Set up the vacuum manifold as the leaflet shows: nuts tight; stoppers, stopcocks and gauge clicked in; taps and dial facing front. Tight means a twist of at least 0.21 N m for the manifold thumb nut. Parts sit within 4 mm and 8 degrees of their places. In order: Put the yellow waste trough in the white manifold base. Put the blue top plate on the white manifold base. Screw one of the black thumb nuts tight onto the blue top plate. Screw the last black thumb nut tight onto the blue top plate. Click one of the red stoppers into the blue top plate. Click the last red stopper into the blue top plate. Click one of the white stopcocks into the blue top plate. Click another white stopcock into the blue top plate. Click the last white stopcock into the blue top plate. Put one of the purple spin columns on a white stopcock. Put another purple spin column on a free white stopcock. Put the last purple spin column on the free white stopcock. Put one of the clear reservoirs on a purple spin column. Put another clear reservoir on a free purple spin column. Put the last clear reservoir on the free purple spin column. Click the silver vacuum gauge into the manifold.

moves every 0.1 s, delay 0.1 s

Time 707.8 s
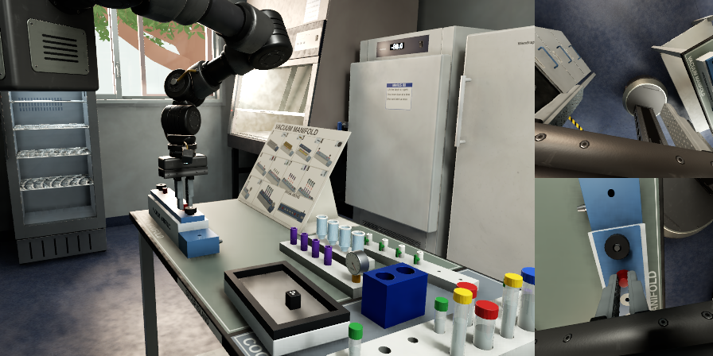C512 R449574504500600500415500447013e500474490 L320484566500600500596500471110e284394516

hold
R500500500
R500501500
hold
R500501500500500500514
hold
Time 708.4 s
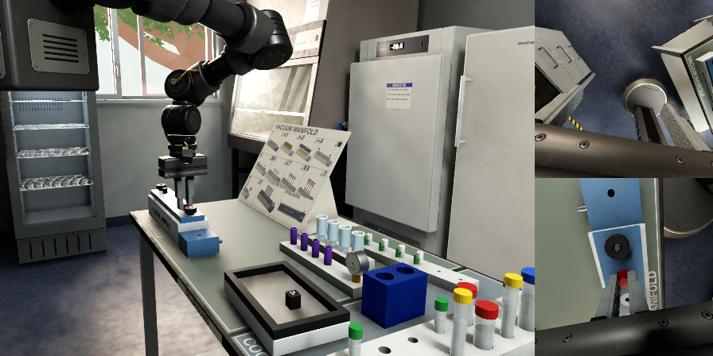C512 R449574504500600500415500447013e500474490 L320483566500600500596500471110e284394516

hold
hold
R500498500
R501488500
R503476499500499500500
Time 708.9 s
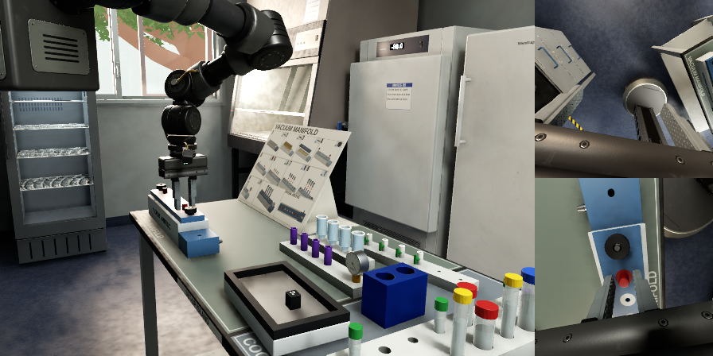C512 R449573504500600500415500447027e500474490 L320484566500600500596500471110e284394516

R516468496500493500500
R530467493500487500500e525469483
R543477490500482500500e534475472
R549491489500480500504e537485465
R552499488500479500500e534492462
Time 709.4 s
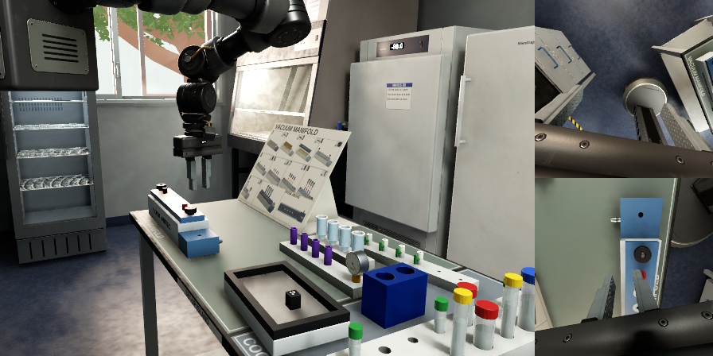C512 R462560501500600500426500432027e510463484 L320484566500600500596500471110e284394516

R552500489500479500500
R551500489500478500497
R551500489500478500500
R551500489500478500500
R552500488500478499500
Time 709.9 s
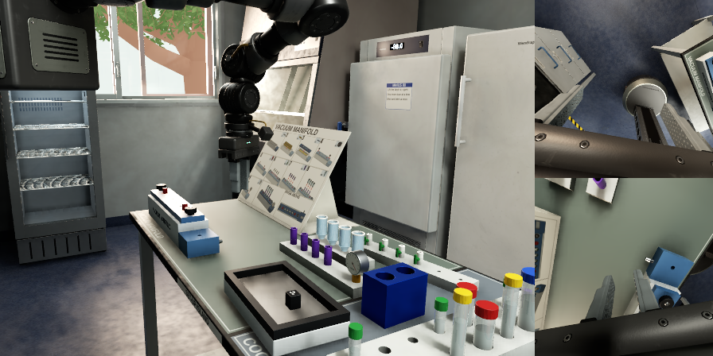C512 R487560496500600500455500410028e525460464 L320484566500600500596500471110e284394516

R552500488500478499500e516492466
R551500489500479500500
R551500489500479500500
R551500489500478500500
R552500488500478499500e508504471
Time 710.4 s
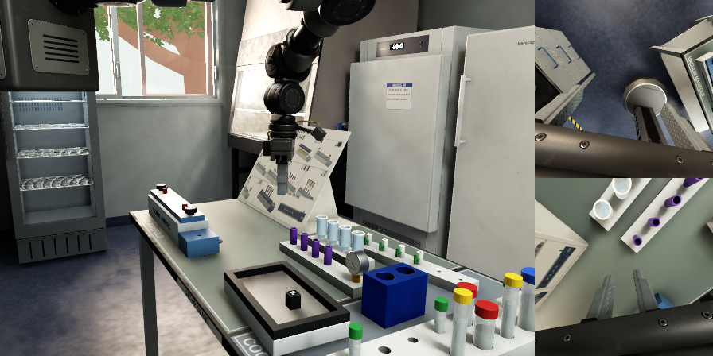C512 R512560490499600500491500400028e534457446 L321484566500600500596500471110e284394516

R551499489500478499504
R551500488500478499500
R551500489500478500500
R551501489500478500497
R551503489500479500500
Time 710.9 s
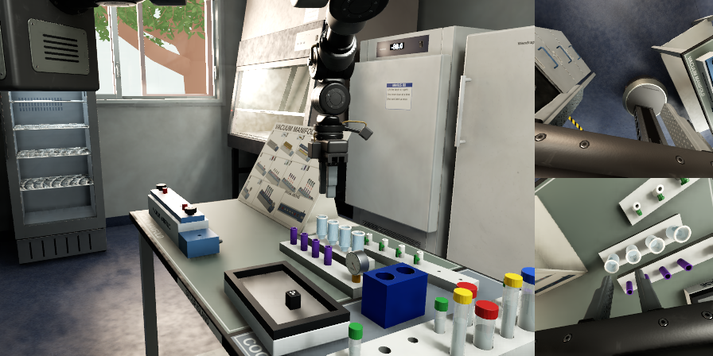C512 R538560485499600500528500404032e537458434 L321484566500600500596500471110e284394516

R548512489500480499500
R543523490500482499500
R532533493500486499500
R521537496500491500500
R510534498500495500500e494524510
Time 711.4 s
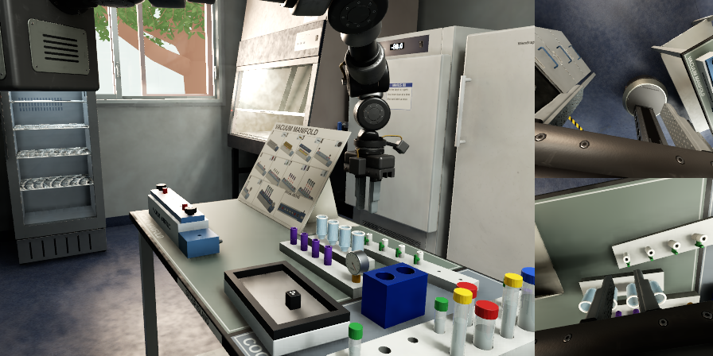C512 R558570480500600499554500416029e536462436 L321483566500600500596500471110e284394516

R503525500e496522506
R500514500
R499505500501500499500
hold
hold
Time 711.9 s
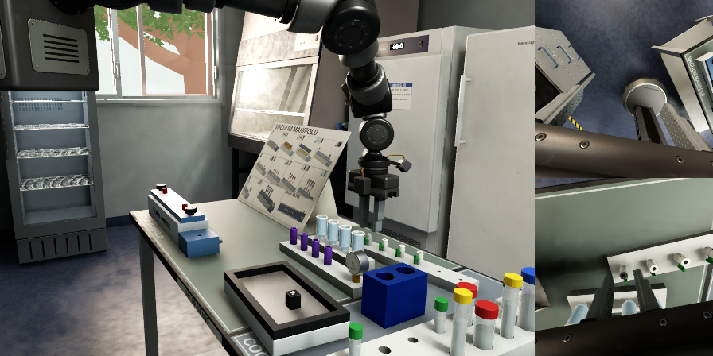C512 R560579480500600500557500418029e535470439 L321484566500600500596500471110e284394516

hold
R500500500
R500501500
R500508500
R500516500
R500520500
R500519500
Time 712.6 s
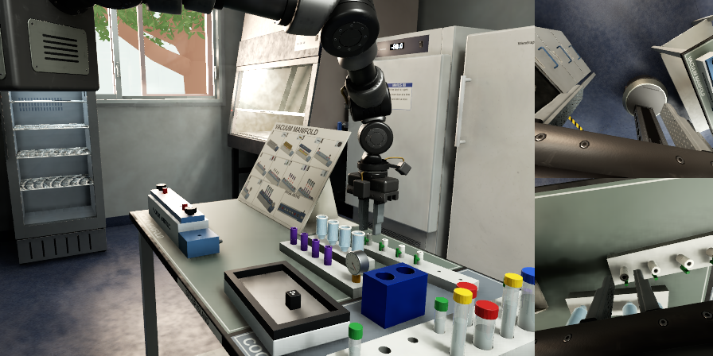C512 R560582480500600500557500418029e534472440 L320484566500600500596500471110e284394516

R499511500
R500504500
hold
R500500499500500500478
hold
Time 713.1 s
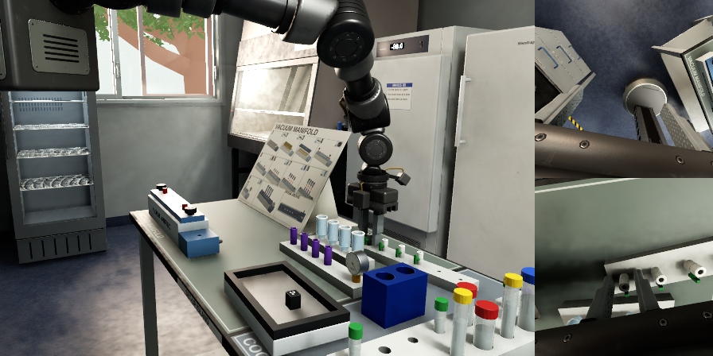C512 R560587480500600500557500418029e533475442 L321484566500600500596500471110e284394516

R500500500
hold
hold
hold
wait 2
R500488500
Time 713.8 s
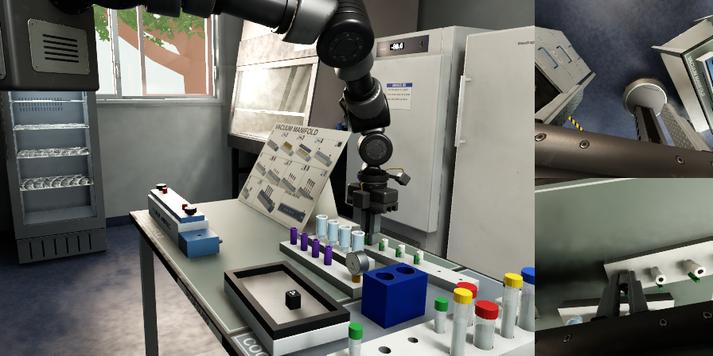C512 R560587480500600500557500418012e533476442 L320484566500600500596500471110e284394516

R499475500
R498458501
R494449502
R484446507
R473451512
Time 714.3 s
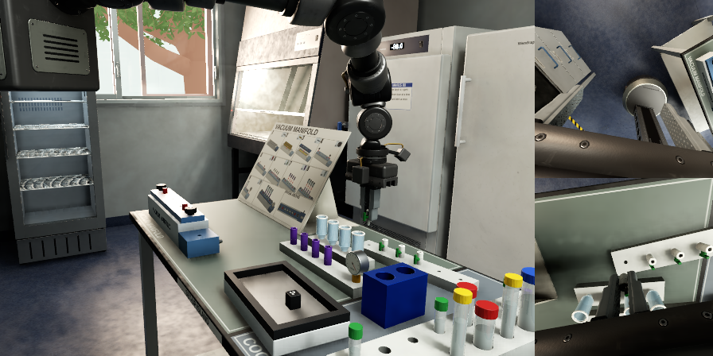C512 R558570481500600501557500418012e536467436 L321484566500600500596500471110e284394516

R462463518499501500500
R453475522499502500500e499487509
R447487524e497492518
R446495525500502501500e495495523
R446500525e493500526
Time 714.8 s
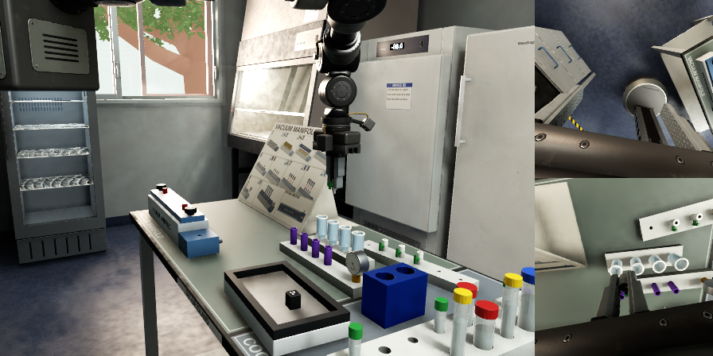C512 R538556490501600500555500417012e536458436 L321484566500600500596500471110e284394516

R445500525500502501500
R445500525
R445500525
R446500525500501500500
R446500525500502500500
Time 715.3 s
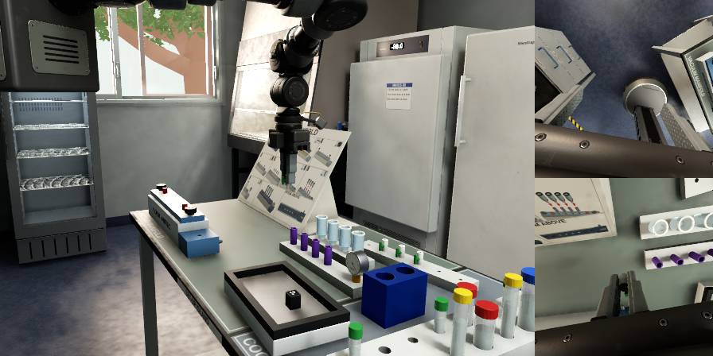C512 R511556503500600500553500415012e532459451 L321483566500600500596500471110e285394516

R446500524
R445500525500501501500e475501542
R446499525500501501500
R446500525500502500500
R445500525500502500500
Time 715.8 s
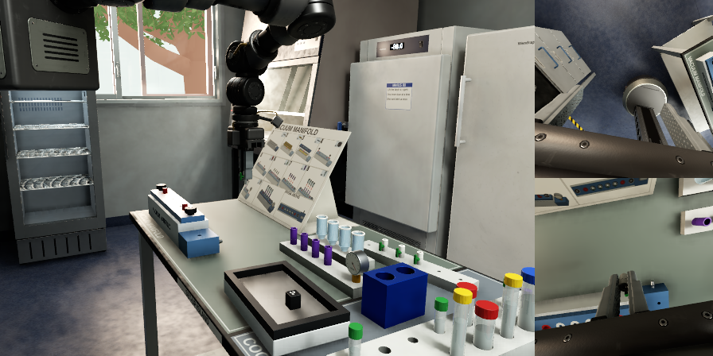C512 R484556515500600500551500414012e521460471 L321484566500600500596500471110e284394516

R446500524
R445499525500501500500
R446500525501502500500
R445500525e455503534
R445500525e452502532
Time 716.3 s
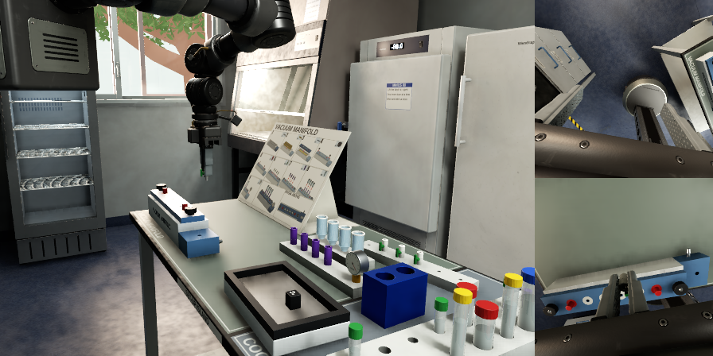C512 R458556527500600500548500412012e502463490 L321484566500600500596500471110e284394516

R446501524500501500500e449502530
R449505523500502500500
R459516519
R470525514
R484528507
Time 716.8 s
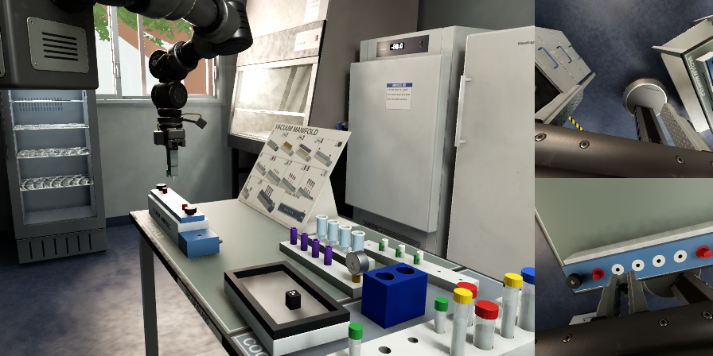C512 R434560538500600499546499411012e478466504 L320484566500600500596500471110e284394516

R494523503
R499513501
hold
hold
hold
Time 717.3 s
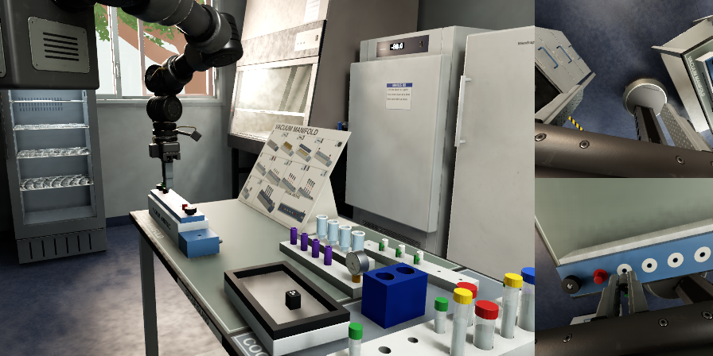C512 R431568540500600500546500411012e472473505 L321484566500600500596500471110e284394516

R501503500500496500500
R502506500500493500500
R501506500500494500500
hold
hold
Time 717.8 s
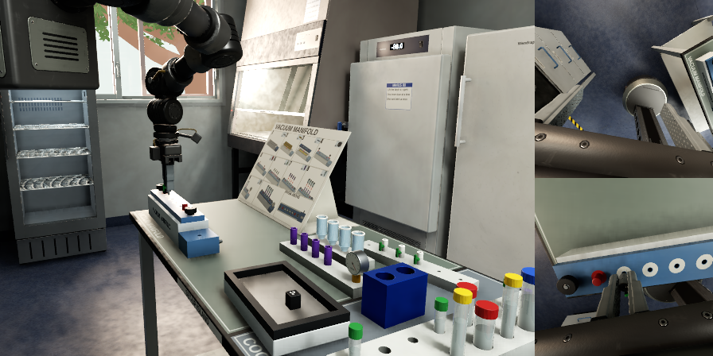C512 R431570540500600500552500415012e472473505 L321484566500600500596500471110e284394516

hold
R500500499
hold
R500503499
R500505500
R500507500
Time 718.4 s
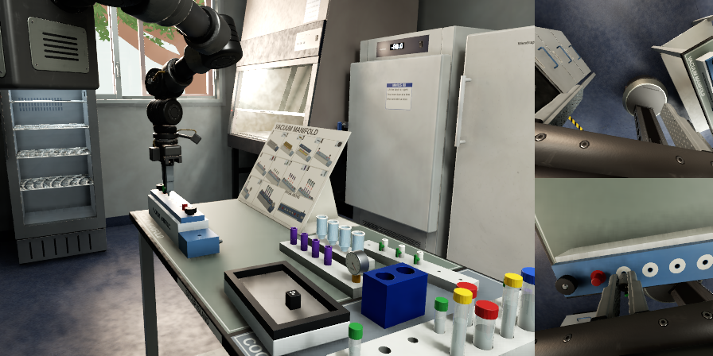C512 R431571540500600500552500415012e472474505 L321484566500600500596500471110e284394516

R500507500
R500507500
R500507500
hold
R500504500
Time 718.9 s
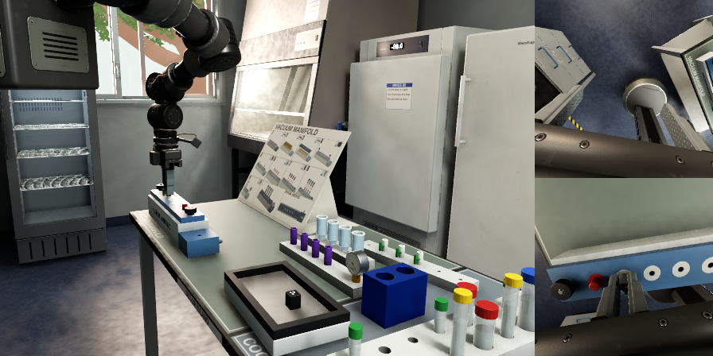C512 R431573540500600500552500415012e471476504 L321483566500600500596500471110e284394516

hold
hold
R500502500
R500500500
R500499500
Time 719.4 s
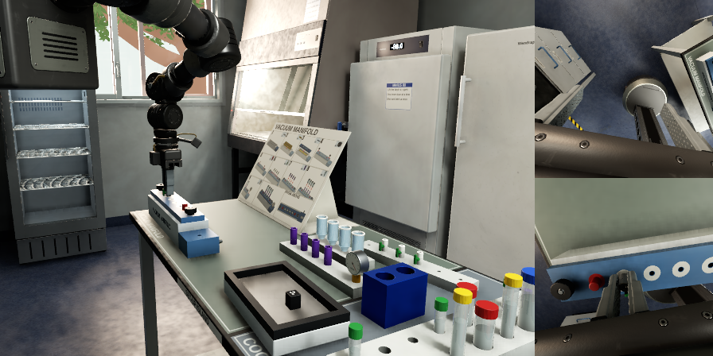C512 R431573540500600500552500415012e471476504 L320484566500600500596500471110e284394516

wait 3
R500500500
R500501500
hold
R500501500500500500514
hold
hold
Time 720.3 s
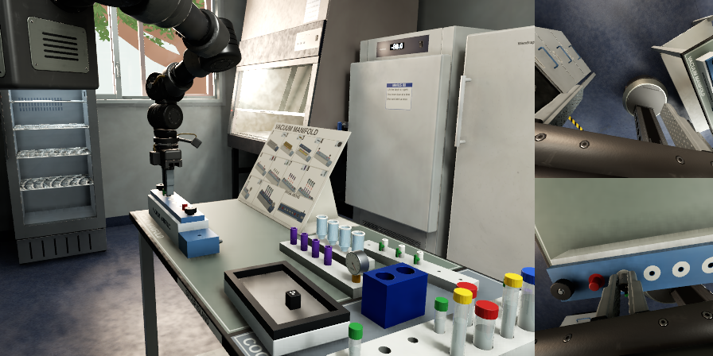C512 R431573540500600500552500415012e471476504 L320484566500600500596500471110e284394516

hold
R500498499
R500488499
R503476499
R514468493
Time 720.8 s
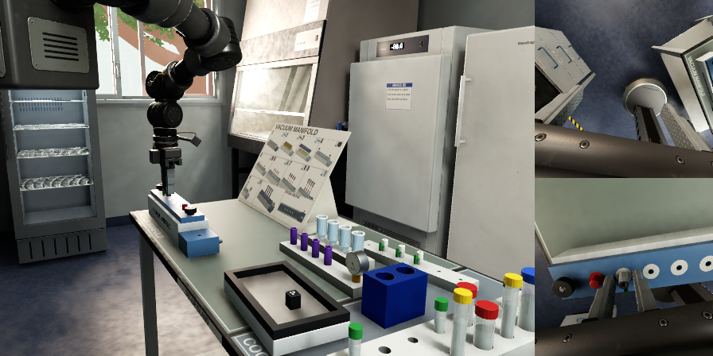C512 R431571539500600500552500415026e472475504 L320484566500600500596500471110e284394516

R528468486
R543479479e545481484
R551491474e549488478
R554499472499499500500e549493473
R554500472
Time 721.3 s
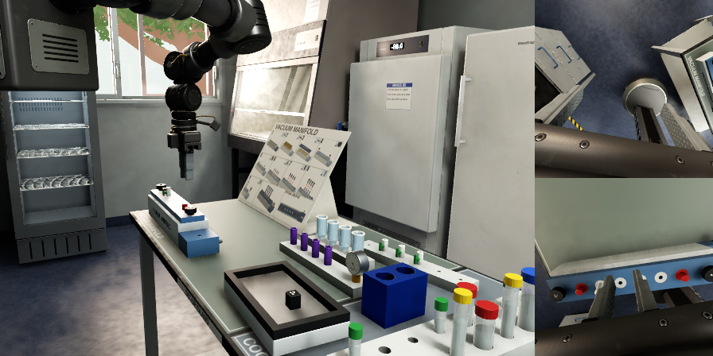C512 R448560531500600500552500415026e489466499 L320484566500600500596500471110e284394516

R555500472500499500500
R555500472
R555500472
R554500472499499500504
R555500471e535494459
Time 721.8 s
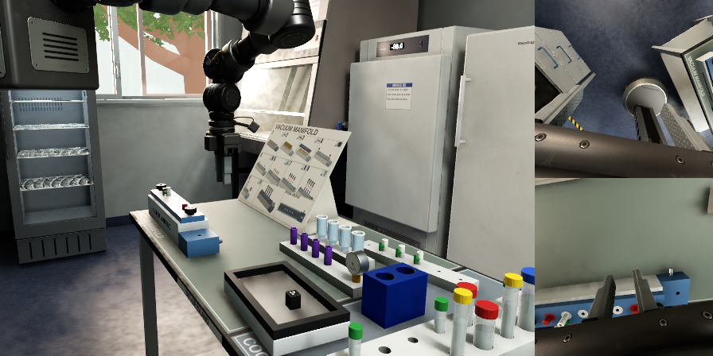C512 R475560517500600500554500416026e512464481 L320484566500600500596500471110e284394516

R554500472e532493458
R553500473e529493457
R554500472500499500500e527495454
R555500472e523496456
R555500471e520496456
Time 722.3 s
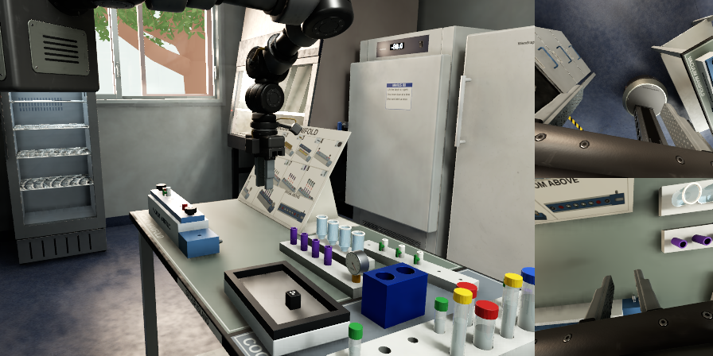C512 R502560504500600500555500416030e527461460 L320483566500600500596500471110e284394516

R555500472500500500503e517497457
R554500472e514497460
R554500473e511498465
R554500472500499499495e509497468
R554500472
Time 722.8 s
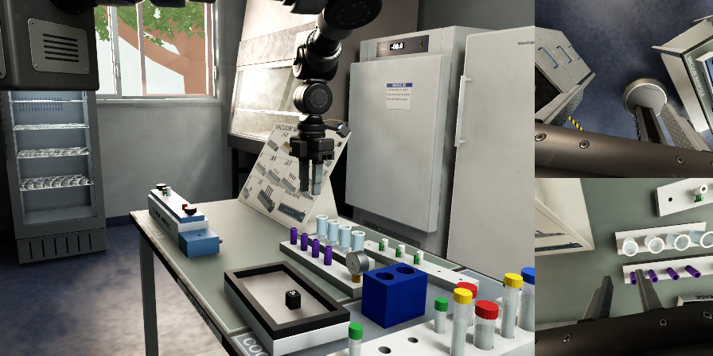C512 R529560490500600500555500417033e535460440 L321484566500600500596500471110e284394516

R555500472500499500496
R554500473500499500507
R553504473
R548513475
R541522479
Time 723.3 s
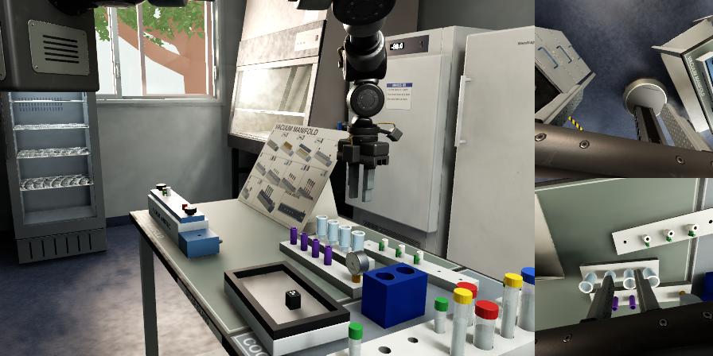C512 R555562476499600500557500418029e538460427 L321483566500600500596500471110e284394516

R530532485
R519537491
R509534496
R503525499
R500513500
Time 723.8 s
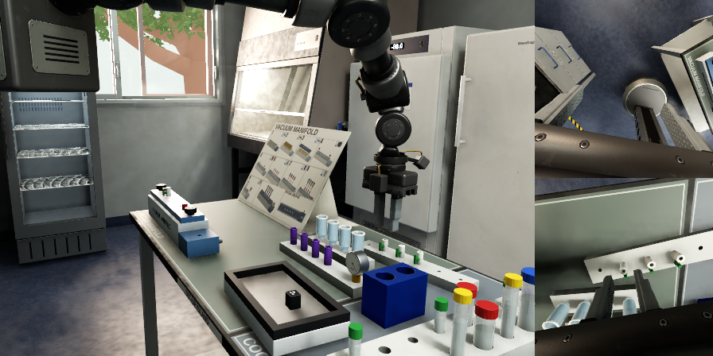C512 R566577471499600500557500418029e537468431 L321484566500600500596500471110e284394516

hold
hold
R499500500
hold
hold
hold
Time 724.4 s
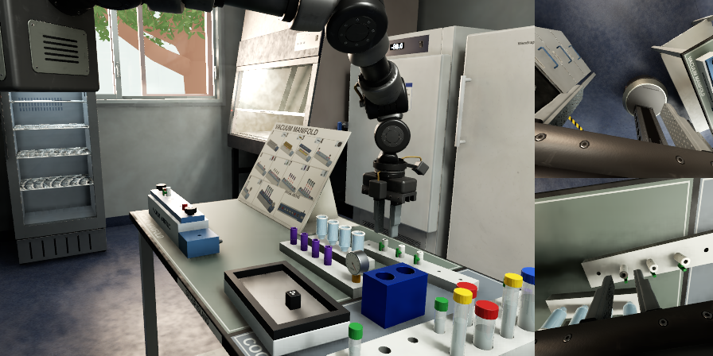C512 R566579471500600500557500418029e536470432 L321484566500600500596500471110e285394516

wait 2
R500508500
R500517500
R500521500
R500518501
R500511501
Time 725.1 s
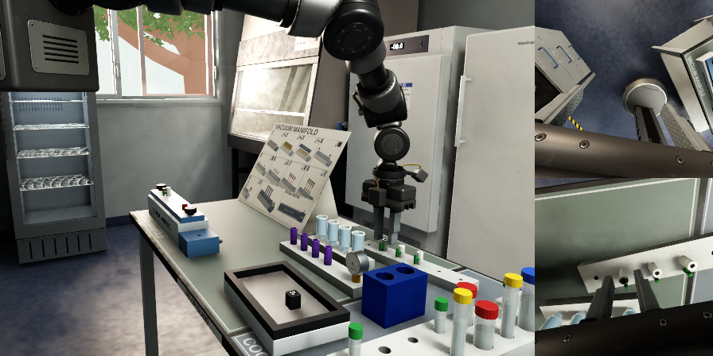C512 R566584471500600500557500418029e535474435 L321484566500600500596500471110e285394516

hold
hold
R499499500500500500478
hold
R500500500
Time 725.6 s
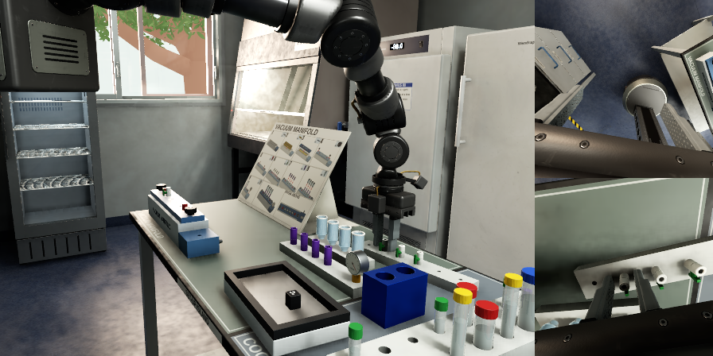C512 R566587471500600500557500418029e534476436 L320484566500600500596500471110e285394516

hold
hold
hold
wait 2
R500488500e502487497
R499474500e506479492
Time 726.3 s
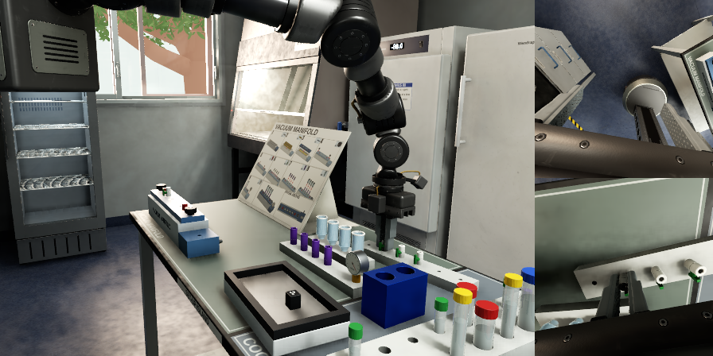C512 R566587471500600500557500418012e534476436 L321484566500600500596500471110e285394516

R498458501
R493448502
R484445507
R473450512
R461464517499501500500
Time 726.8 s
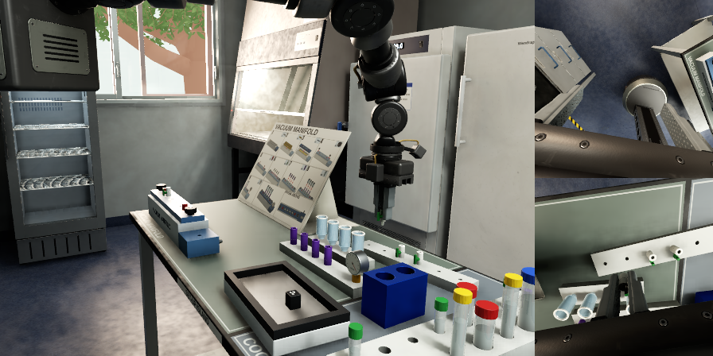C512 R563567472500600500556500417012e538463428 L321484566500600500596500471110e285394516

R452476522
R447488525500502501500
R445495526e498496519
R445499524500502501500
R444500525
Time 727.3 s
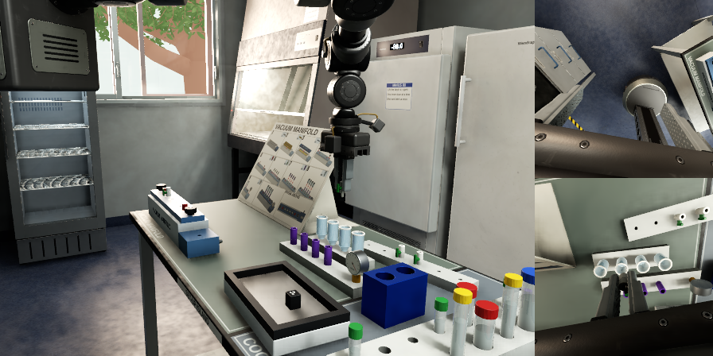C512 R541556482500600500555500416012e538458429 L320484566500600500596500471110e284394516

R445501525500501500500
R445500525500501500500
R444500525500502500500e488500541
R445500526
R445500526500501501500
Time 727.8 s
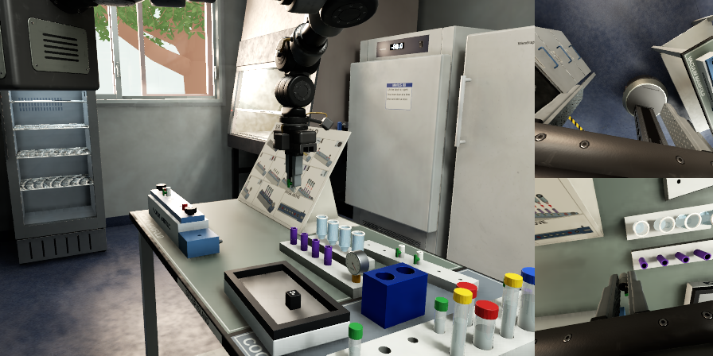C512 R514556495501600500553500415012e534459445 L321484566500600500596500471110e284394516

R445500525500501501500
R445500524500502501500
R445499525e472503547
R445499525500501500500e468500548
R444500525500501500500
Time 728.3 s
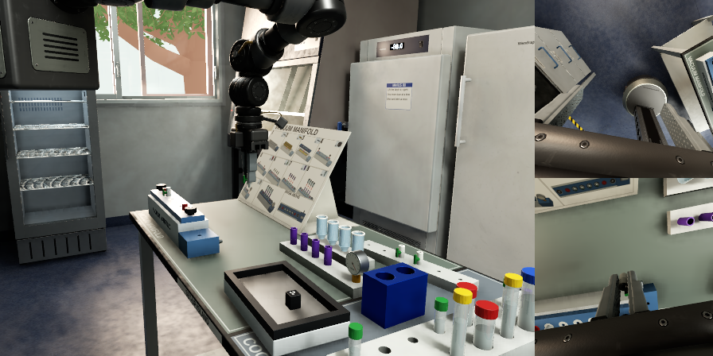C512 R487556507500600500550500414012e523460467 L321484566500600500596500471110e284394516

R445500525500502500500
R445500525
R446499525500501500500
R445500525500501500500
R446501524500502500500
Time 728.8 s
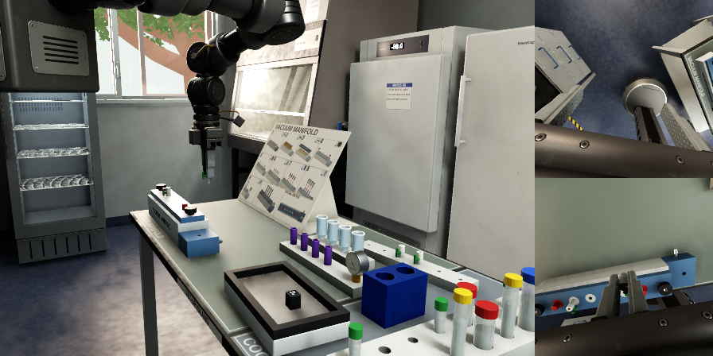C512 R460556520500600500548500412012e505462488 L321484566500600500596500471110e285394516

R448505523
R457515520501501501500e459512522
R468526515e465517516
R483528508
R494523503501500500500
